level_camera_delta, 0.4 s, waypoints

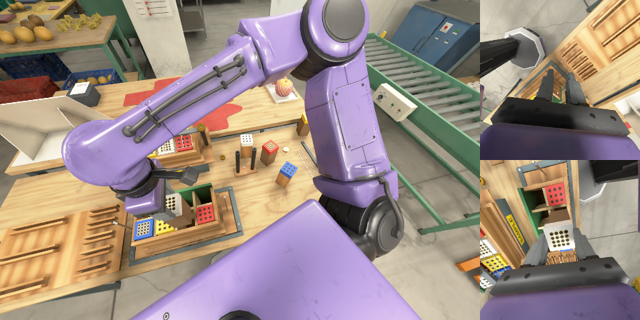R -172 377 124, 0 100 0, 24 0 -97, 51. L -462 342 -43, 0 100 0, -78 0 63, 26. Base. Head -31 57. Camera 664, 0 83 55, 100 0 0

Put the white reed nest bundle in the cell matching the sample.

R501516501500500500496 L500500500 B500500500
